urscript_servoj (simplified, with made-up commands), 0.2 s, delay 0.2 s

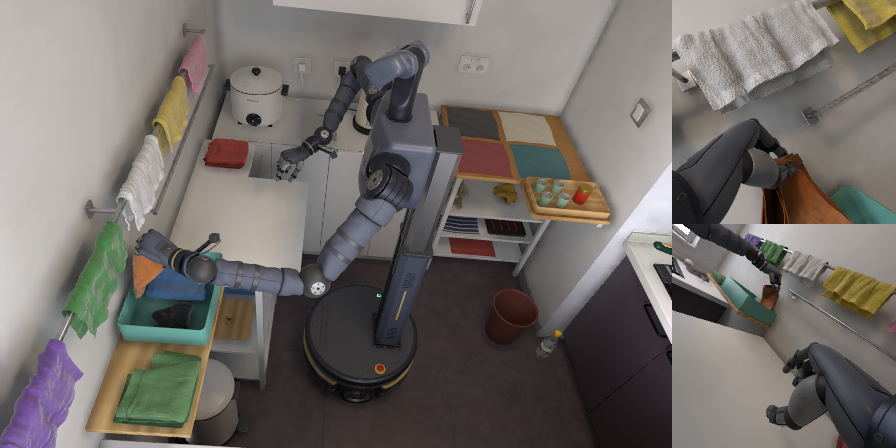R joints 47 76 -100 126 -68 -22 124, 395 -173 133, 38 36 -85, 62 58 53, 35, tips 15 12 124, 15 81 125, 6 44 74, -10 40 66, -21 39 60. L joints 34 28 2 73 81 -41 -47, 730 338 293, 65 -36 -66, -65 19 -74, 0, tips 15 -38 125, 17 -53 126, 6 -45 63, -10 -43 56, -22 -42 51. Torso joints 849. Base. Camera 253 1202 1370, -4 -69 -73, -99 -5 9
right: servoj([0.8222, 1.3203, -1.7374, 2.1959, -1.1919, -0.3762, 2.1677])
right: rq_move(162)
right: set_thumb([0.015, 0.012, 0.124])
right: set_index([0.015, 0.081, 0.125])
right: set_middle([0.006, 0.044, 0.074])
right: set_ring([-0.010, 0.040, 0.066])
right: set_little([-0.021, 0.039, 0.060])
left: servoj([0.5894, 0.4955, 0.0291, 1.2721, 1.4193, -0.7171, -0.8205])
left: rq_move(255)
left: set_thumb([0.015, -0.038, 0.125])
left: set_index([0.017, -0.053, 0.126])
left: set_middle([0.006, -0.045, 0.063])
left: set_ring([-0.010, -0.043, 0.056])
left: set_little([-0.022, -0.042, 0.051])
set_torso([0.849])
set_base([0.000, 0.000, 0.0000])

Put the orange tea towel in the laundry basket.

right: servoj([0.8223, 1.3201, -1.7376, 2.1960, -1.1911, -0.3767, 2.1664])
right: set_thumb([0.016, 0.012, 0.124])
right: set_index([0.015, 0.081, 0.126])
right: set_ring([-0.010, 0.041, 0.066])
left: servoj([0.5681, 0.4731, 0.0249, 1.2630, 1.3946, -0.6696, -0.8206])
left: set_thumb([0.018, -0.066, 0.113])
left: set_index([0.022, -0.023, 0.112])
left: set_ring([-0.011, -0.042, 0.056])
left: set_little([-0.021, -0.041, 0.051])
set_base([0.000, 0.000, 0.0001])
